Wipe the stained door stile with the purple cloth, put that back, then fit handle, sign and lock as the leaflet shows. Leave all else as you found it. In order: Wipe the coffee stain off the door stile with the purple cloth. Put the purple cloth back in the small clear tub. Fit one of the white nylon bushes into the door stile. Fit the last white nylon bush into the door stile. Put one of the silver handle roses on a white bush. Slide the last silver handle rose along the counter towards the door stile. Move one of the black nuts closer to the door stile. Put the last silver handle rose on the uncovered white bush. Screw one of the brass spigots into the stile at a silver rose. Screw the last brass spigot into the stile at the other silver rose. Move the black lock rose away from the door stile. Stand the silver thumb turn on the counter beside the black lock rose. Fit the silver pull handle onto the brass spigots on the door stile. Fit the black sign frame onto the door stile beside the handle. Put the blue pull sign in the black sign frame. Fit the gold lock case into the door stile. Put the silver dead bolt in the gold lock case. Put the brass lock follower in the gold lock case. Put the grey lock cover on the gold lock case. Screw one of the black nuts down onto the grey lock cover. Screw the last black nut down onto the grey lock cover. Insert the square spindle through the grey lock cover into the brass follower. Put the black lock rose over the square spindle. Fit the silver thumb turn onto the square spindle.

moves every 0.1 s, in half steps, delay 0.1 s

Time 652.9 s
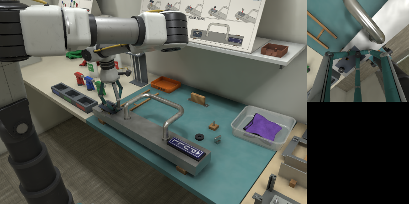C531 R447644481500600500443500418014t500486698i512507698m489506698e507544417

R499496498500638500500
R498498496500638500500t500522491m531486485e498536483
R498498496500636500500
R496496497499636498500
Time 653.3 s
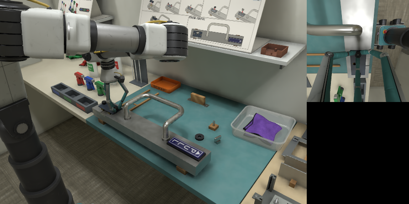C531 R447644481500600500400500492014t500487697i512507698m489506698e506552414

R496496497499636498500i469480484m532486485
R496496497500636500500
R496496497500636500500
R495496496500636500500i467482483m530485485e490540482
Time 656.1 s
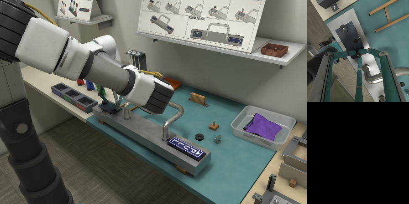C531 R447644481500600500598500483014t500487697i513501698m492512698e493585403

Rt501520493i460500483m521468484
R497496499500508500500
R497496499500522500500t501520493i459501483m521467484
R497496499500528500500t501520493i459502483m521466484
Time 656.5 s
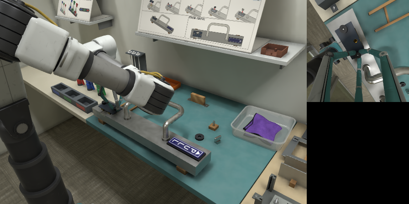C531 R447644481500600500598500479014t500487697i513502698m491511698e492585403

R496496497500524500500t501520492m521466483
R496496497t501521492m521466483
Rt501521493
Rt501521493m522465483
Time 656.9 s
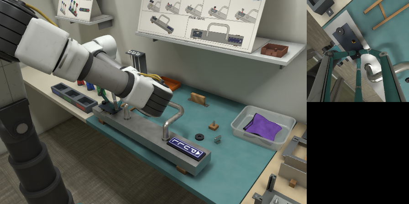C531 R447644481500600500595500469014t500487698i512503698m490510698e491586402

Rt501521493i460502483
Rt501516495i470495488m521478488
Rt500505498i490500497m506491497
Rt500499500i501500500m499500500
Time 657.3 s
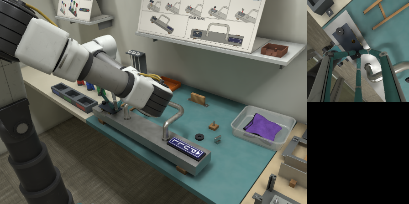C531 R447644481500600500595500469014t500486698i512503698m490510698e491586402

R496498497t500499500i500501500m498500500
Rt500499500i500502500m498500500
Rt500498500i500502500m498500500
Rt500496500i502503500m497501500
Ri502503499
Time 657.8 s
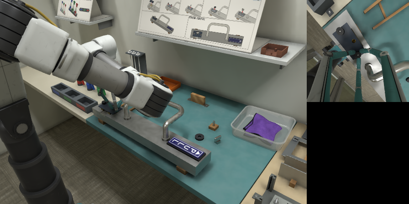C531 R447644481500600500595501469021t500483698i516504699m487511699e491586402

Rt500499500i501503499m498501500
Rt500499500i501503500m497501500
R498498501499492498500t500498500i502503501m496500500
R496498502499454498500t500497501i502503502m497500501
R496498500502410499500m498499501e530462509
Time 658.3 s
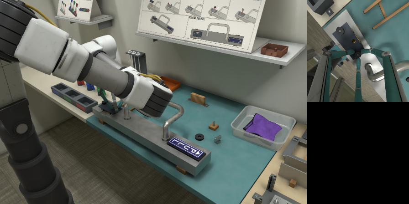C531 R447644481500600500596500471029t500479698i519509698m482512699e492586403

R497498499502378499500i501502501
R499498498500362500500
R497498499500358500500
R498498501498364501500
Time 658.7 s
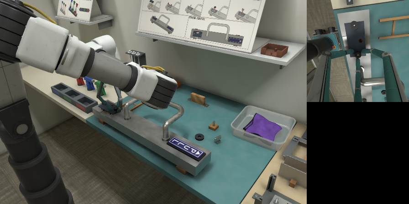C531 R447644481501600500596499526031t500478699i519511699m481511700e496580404

R497498499500402500500
R497498499500446500500
Ri501500500
hold
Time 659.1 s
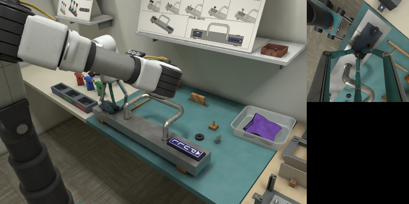C531 R447643481500600501563499578032t500478699i519511700m481511700e499574406

hold
hold
Rt500505500i495497500m505497500
Rt500510500i490494500m509494500
Rt500503499i494497498m506497498
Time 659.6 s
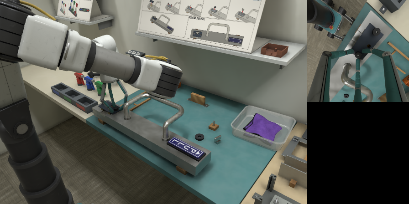C531 R447643481500600500562500579026t500481699i517510700m483510700e499574406

Rt500508497i489494495m512493495
Ri490494496m513494495
Rt500509498i488493496m513493496
R498498501500522500500i487493495m514493495e501500497
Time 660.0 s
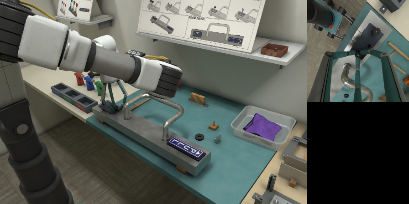C531 R447644481500600500562500578016t500486698i513507699m487507699e499574406

R498498501500564500500t500510497i485492494m515492494
R498498501500580500500t500511497i483492494m516491494
R497498499500560500500t500512496i482492493m517490493
R497498499500530500500t500513495i479494492m517487492
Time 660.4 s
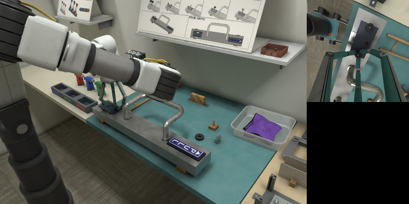C531 R447644481500600500583500556015t500486698i514504698m489509699e498576405

Rt500514495i477495492m517484492
Rt500514495i475495491m518483491
Rt500515494i473495490m519481490
R498498501500504500500t500516494i472495489m520480489
R498498501500524500500t500517494i470495489m521479489
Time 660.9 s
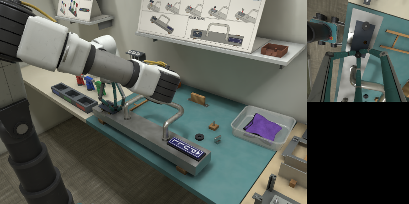C531 R447644481500600500587500550015t500487698i514504698m490509698e498578405

R498498501500546500500t500518494i468495488m522478488
R498498501500564500500t500519493i467495487m523476487
R498498501499568498500t500520492i466495486m524475485e487520493
R497498499499550498500t500521492i464497486m524472485
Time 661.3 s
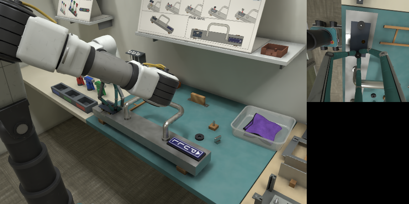C531 R447644481500600500595500532014t500487698i514502698m490510698e496580404

Rt500522491i462499485m523469484
R500496500500512500500i461501484m522466483
Rt501522491i460502485
Rt501522491i460503484m521464483
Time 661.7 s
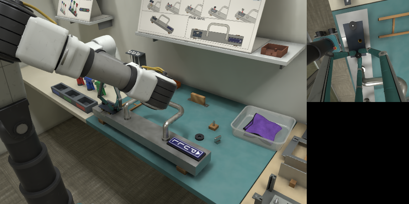C531 R447644481500600500599500511014t500488697i514500698m492512698e495582404

Rt501522491i460504484m520464483
Rt500511496i480499493m514485493
Rt500501500i500499500m501500500
Rt500499500i501500500m499501500
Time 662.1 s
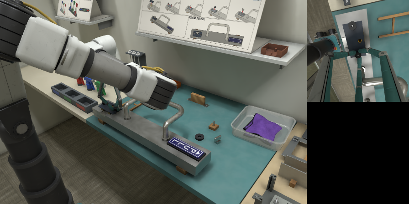C531 R447644481500600500599500510015t500487698i514500698m492512698e495582404

Rt500499500i501502500m498500500
Rt500499500m498500500
Rt500498500i501503500m497501500
Rt500494500i504508500m493501500
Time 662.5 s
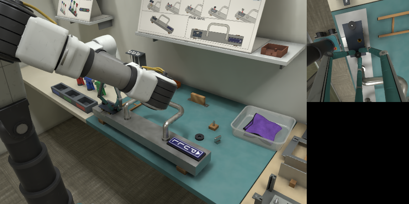C531 R447643481500600500600500510020t500484698i517500698m490513698e495582404

Rt500492501i504510501m492499501
Rt500495501i502507501m494498501
Rt500499501m496498501
hold
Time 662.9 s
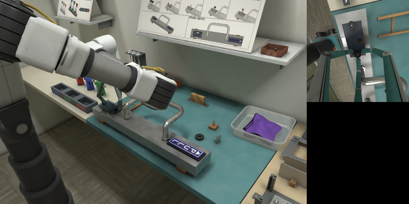C531 R447643481500600500600500510032t500476699i520510699m482512699e495582404

Ri500501500
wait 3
R496496500
R498484501
R499464503501500502500
R503436505500500504500e527458508
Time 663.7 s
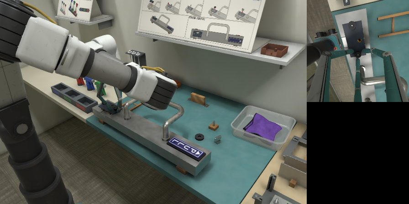C531 R447643481500600500600500510033t500477699i520511699m481511700e495581404

R509404509500502509500e541432512
R520382512502502512500e549416507
R533372507501502515500e559398495
R556392490502496512500e560408467
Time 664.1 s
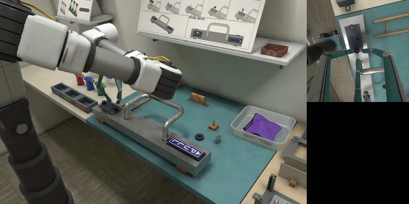C531 R449627482495600501599505509033t500477699i520511699m481511700e502569406

R585428467502490508500e556428431
R605468450504484503500e547456399
R617496439504480500500e539468383
R621508434505480497500
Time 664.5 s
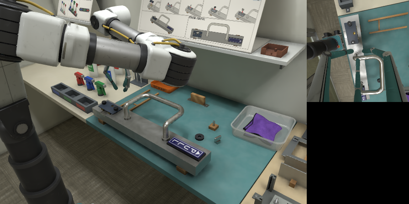C531 R463616477491600503598509515033t500477699i520511699m481511700e511559392

R624514435505480497500
R624516435506478494500
R623516433506478494500
R621514434506478494500
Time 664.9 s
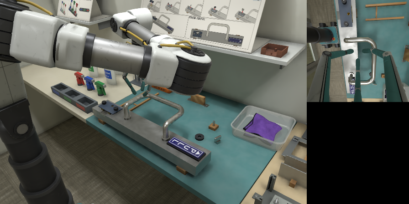C531 R481619468491600504596507525033t500477699i520511699m481511700e514556378

R621512434505478493500
R620510432506474490500
R619504430508466486500
R618498429510458481500
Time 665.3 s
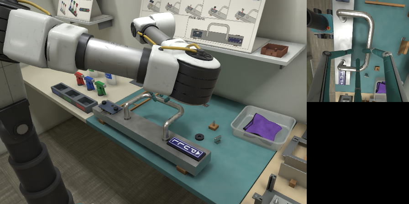C531 R504621456495600507592502540033t500477699i520511699m481511700e514551357

R617494427513452477500
R617502439511450474500
R616520462504450475500
R610546497496456477500
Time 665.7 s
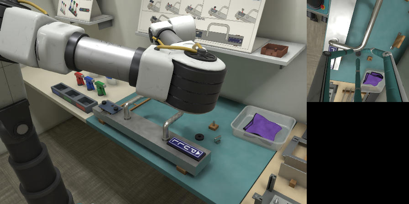C531 R525621445504599514577488562033t500477699i520511699m481511700e511546344

R600570532489464483500
R586582558485476490500
R581586570485488497500
R574580569488500502500
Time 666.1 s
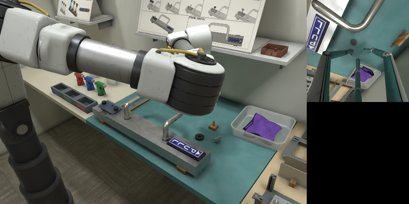C531 R542633450509599510563487577033t500477699i520511699m481511700e513553357

R564570559492510507500
R547550545496514509500
R531532528498514508500
R519514517
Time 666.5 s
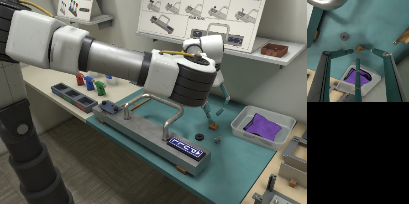C531 R552644458505600504565493575033t500477699i520511699m481511700e513558370

R507506508
hold
R498498501
hold
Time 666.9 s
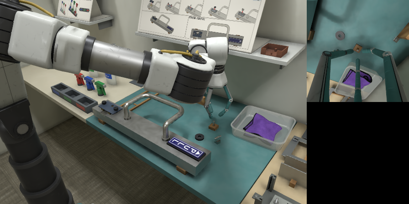C531 R554646460503600504568495573033t500477699i520511699m481511700e513559375

hold
R497498499500502500500
hold
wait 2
R496512500t500502500i498499500m503499500
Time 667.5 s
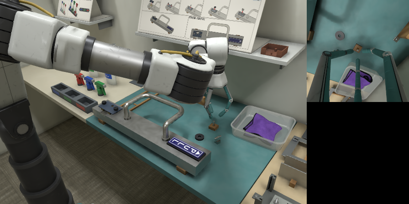C531 R554646460503600504569495572033t500477699i520511699m481511700e513559375

R496526497t500505500i496498500m504497500
R496538497e495510507
R497538499t500500501i500501500m501499500
R497536499t500504499i495497499m506497498
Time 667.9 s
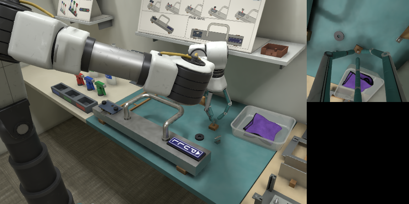C531 R554651460503600504569495572024t500481700i517510699m484509700e512560376

R497534499t500501500i499499500m501500500
R497522499t500504499i497498499m504498499
Rt500499501i501500501m498501501
Rt500499500
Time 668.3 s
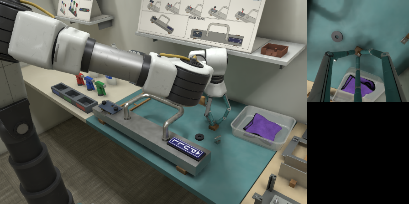C531 R554656460503600504569495572018t500484699i514508699m488507699e511562377

hold
hold
Rt500504501i494497500m505497500
Rt500503501
Rt500504500i494497499m506497499
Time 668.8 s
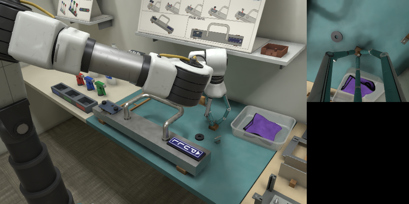C531 R554656460503600504569495572013t500486700i511506700m489506699e511562377

Rt500506500i493497499m506496499
Rt500505499i493496498m506496498
Ri493497498m507497498
R497498499i491497497m509498497
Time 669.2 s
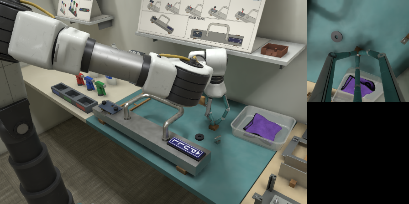C531 R554656460503600504569495572006t500491700i509504699m491503699e511562377

Rt500502500i490498497m510499497
Rm511500496
Rt500503500i489500496m512501496
Rt500503500
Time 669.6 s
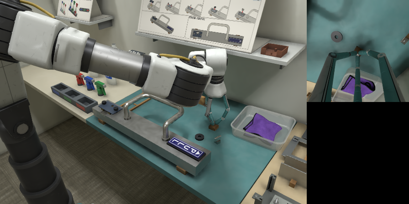C531 R554656460503600504569495572005t500491700i509504699m492504699e511562377

hold
hold
hold
R498490501
R498484501
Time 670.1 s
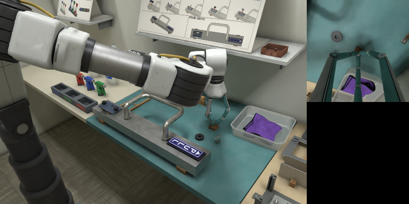C531 R554656460503600504569495572005t500493700i509505699m493506699e511562377

R498480501
R496476500
R489466501
R480452504
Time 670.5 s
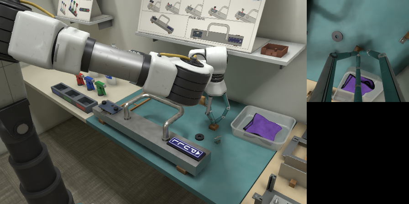C531 R554654460503600504569495572005t500493700i509505699m493506699e512561377

R457426510
R440404515500502500500
R424388519
R419382519e513462486
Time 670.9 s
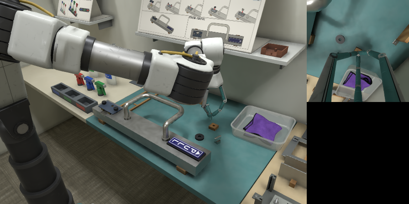C531 R548642462504600504569494572005t500493700i509505699m493506699e513557373

R412384523e512462493
R406392524
R392416527
R379440532
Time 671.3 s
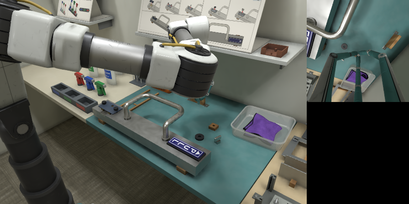C531 R536626465504600504570494572005t500493700i509505699m493506699e515553372

R367466536
R361484537
R359494538
R358498536e490520553
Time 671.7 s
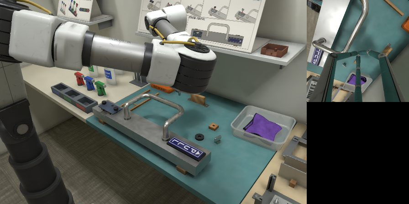C531 R513618471504600504570494572005t500493700i509505699m493506699e514554379

R357498539
R356498537
R356496537
R356498537
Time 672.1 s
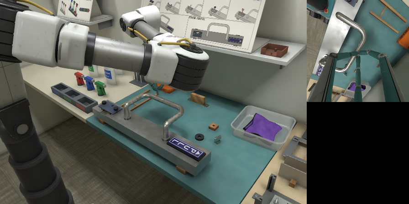C531 R493618477504600504570495572005t500493700i509505699m493506699e512557387

R356498537
R357498539e473506588
R358500536e473492592
R361506537e468494592
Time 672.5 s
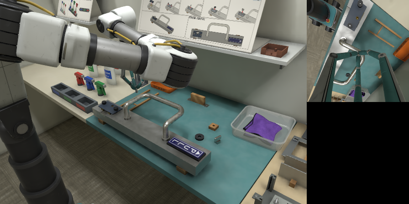C531 R466618484504600504570495572005t500493700i509505699m493506699e507561405

R372534533
R388560529
R417578520
R446578514
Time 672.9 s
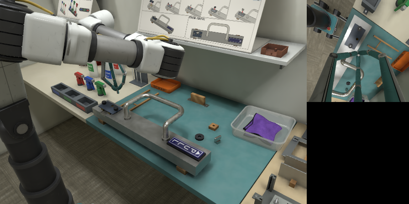C531 R446625489504600503570495572005t500493700i509505699m493506699e499565417

R469562506
R485540501
R494520501
hold
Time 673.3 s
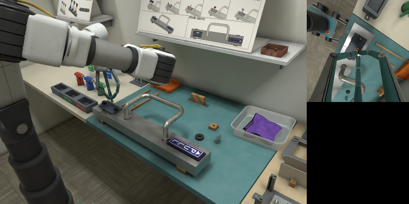C531 R441634491503600504570495572005t500493700i509505699m493506699e496570418

hold
hold
hold
R497502499501498497500
R496506500
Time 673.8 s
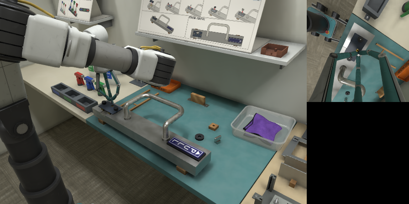C531 R441635491503600504570495572005t500493700i509505699m493506699e496570417

R493510499500498496500
R494510501500500496500
R496512500
R496514500501500497500
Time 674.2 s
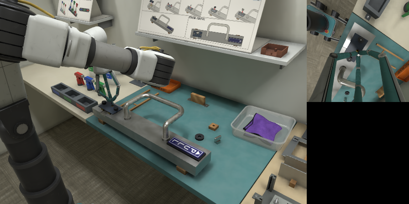C531 R441637491505600504569494572005t500493700i509505699m493506699e495571418

R497516499
R497516499
hold
hold
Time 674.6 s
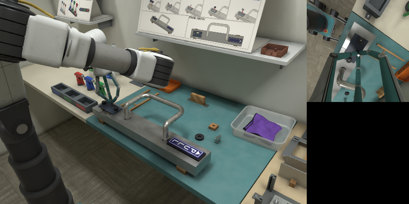C531 R441639491506600504569493572004t500493700i508505699m492506699e495572418

R498504501t500498500
Rt500497500
Ri491499497
hold
